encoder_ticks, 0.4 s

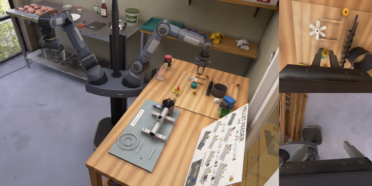R joints -34 -13 -26 89 -26 105 3, 297 -341 249, 0 0 -100, 0 -100 0, 110. L joints 59 5 -22 79 -1 77 80, 127 642 110, 0 0 -100, 33 95 0, 23. Torso joints 587. Base. Camera 1419 237 910, -78 -2 -62, -6 100 5
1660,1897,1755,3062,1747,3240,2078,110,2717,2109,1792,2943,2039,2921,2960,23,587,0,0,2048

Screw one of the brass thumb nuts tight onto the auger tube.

1661,1899,1753,3060,1748,3238,2076,110,2716,2110,1793,2943,2038,2920,2962,1,587,9,-1,2026
